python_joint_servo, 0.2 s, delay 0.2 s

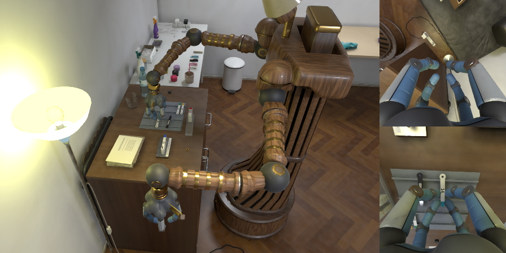R joints 18 91 -103 87 92 -77 109, 711 17 911, 0 0 -100, 76 -65 0, 20, tips 0 -20 177, 21 0 177, 0 20 176, -21 0 176. L joints 93 84 -82 87 84 -98 -87, 502 780 1018, 0 0 -100, -17 99 0, 33, tips 0 26 179, 26 0 179, 0 -26 178, -27 0 179. Torso joints 313. Base. Camera 311 1361 2062, 10 -74 -67, -99 -14 0
right.servo_j([0.319, 1.589, -1.803, 1.510, 1.604, -1.336, 1.896])
right.gripper.move(0.020)
right.move_thumb(0.000, -0.020, 0.177)
right.move_index(0.021, 0.000, 0.177)
right.move_middle(0.000, 0.020, 0.176)
right.move_ring(-0.021, 0.000, 0.176)
left.servo_j([1.626, 1.468, -1.426, 1.522, 1.459, -1.710, -1.517])
left.gripper.move(0.033)
left.move_thumb(0.000, 0.026, 0.179)
left.move_index(0.026, 0.000, 0.179)
left.move_middle(0.000, -0.026, 0.178)
left.move_ring(-0.027, 0.000, 0.179)
torso.move(0.313)
base.move(0.000, 0.000, 0.000)

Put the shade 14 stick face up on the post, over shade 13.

right.servo_j([0.319, 1.580, -1.809, 1.509, 1.594, -1.331, 1.897])
right.gripper.move(0.028)
right.move_thumb(0.000, -0.024, 0.179)
right.move_index(0.024, 0.000, 0.179)
right.move_middle(0.000, 0.024, 0.178)
right.move_ring(-0.023, 0.000, 0.178)
left.servo_j([1.626, 1.468, -1.425, 1.523, 1.459, -1.710, -1.516])
